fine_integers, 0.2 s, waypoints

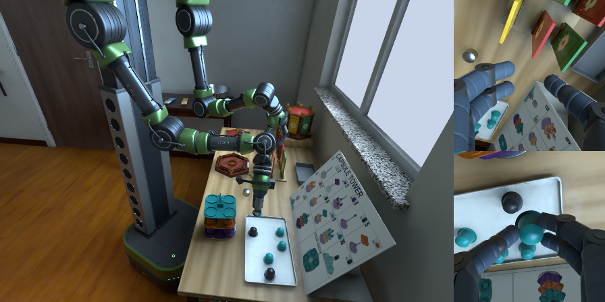R 594 -94 106, 0 0 -100, -39 92 0, 18, tips 0 -18 146, 12 16 147, -12 18 146. L 521 217 203, 9 -9 -99, 67 74 -1, 30, tips 0 24 146, 12 -23 146, -12 -23 147. Base. Camera 809 -675 722, -44 73 -53, 85 53 3
59403,-9418,10650,-6210,30765,-42,1825,0,-1820,14550,1151,1603,14652,-1152,1828,14643,52053,21750,20255,10893,28229,-782,2994,0,2407,14558,1152,-2293,14623,-1152,-2300,14662,0,0,0

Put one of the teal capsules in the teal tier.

54217,-16208,17650,-5284,31036,-52,264,0,-1421,14446,1151,1326,14546,-1152,1332,14543,52073,21712,20275,11016,28201,-788,2937,0,2374,14578,1151,-2310,14611,-1151,-2246,14701,-3,2,0
